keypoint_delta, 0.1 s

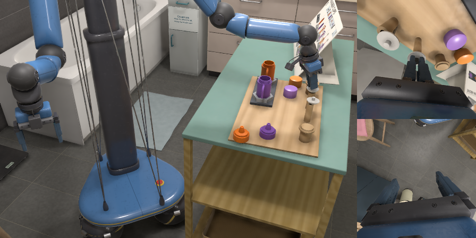R -430 705 888, 0 100 0, 93 0 37, 94. L 518 764 1294, 29 96 5, -16 0 99, 11. Base. Camera 886, -1 58 82, 100 2 0

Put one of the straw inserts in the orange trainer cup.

R500500500 L499468500501500496499500505 B500500500
